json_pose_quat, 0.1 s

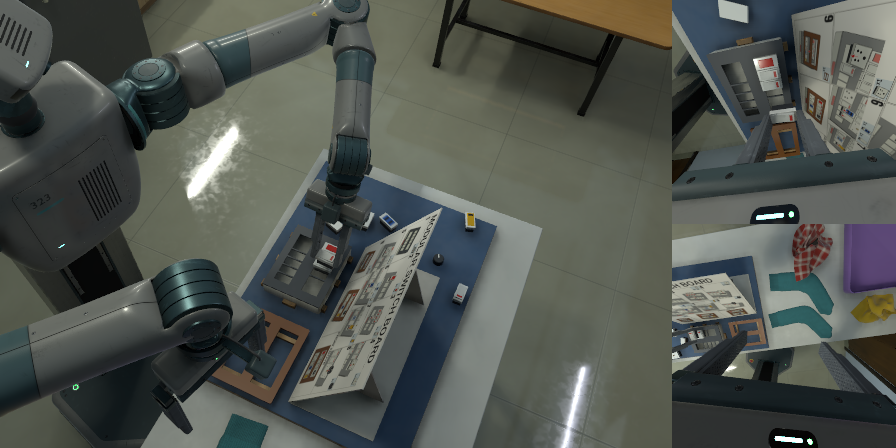R 594 -78 1279, 0 0 -100, 0 -100 0, 128. L 439 327 954, 8 -33 -94, 97 24 0, 44. Base. Camera 892 -219 2133, -35 44 -83, 76 65 3
{"right": {"position": [0.594, -0.078, 1.279], "rotation": [0.001, 1.000, 0.000, -0.001], "gripper": 0.128}, "left": {"position": [0.439, 0.327, 0.954], "rotation": [0.135, 0.607, 0.776, -0.105], "gripper": 0.044}, "base": [0.000, 0.000, 0.000]}

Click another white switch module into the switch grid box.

{"right": {"position": [0.595, -0.078, 1.279]}, "left": {"position": [0.421, 0.324, 0.911], "rotation": [0.140, 0.595, 0.785, -0.105], "gripper": 0.032}}
